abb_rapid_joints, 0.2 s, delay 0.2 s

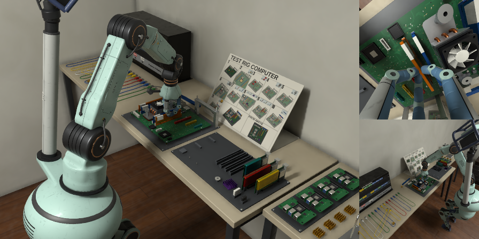R joints -22 18 103 -3 48 -7, 421 184 50, -1 3 -100, 86 51 0, 2, tips 0 -8 144, 11 6 146, -6 2 145. Torso joints 156. Base. Camera -385 -991 891, 50 69 -52, 81 -59 0
MoveAbsJ [-22.0,18.4,103.4,-2.9,47.8,-6.8], vmax, fine, tool0;
g_MoveTo 1.7;
Set_thumb [0.0,-7.9,144.4];
Set_index [11.2,6.3,145.7];
Set_middle [-5.6,1.5,145.1];
Set_torso [156.2];
Set_base [0.0,0.0,0.0];

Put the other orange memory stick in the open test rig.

MoveAbsJ [-22.1,18.8,103.5,-3.0,47.4,-6.8], vmax, fine, tool0;
g_MoveTo 0.0;
Set_thumb [0.0,-4.0,142.8];
Set_index [4.7,2.6,142.5];
Set_middle [0.4,-1.2,142.0];
Set_base [-0.1,0.2,0.0];
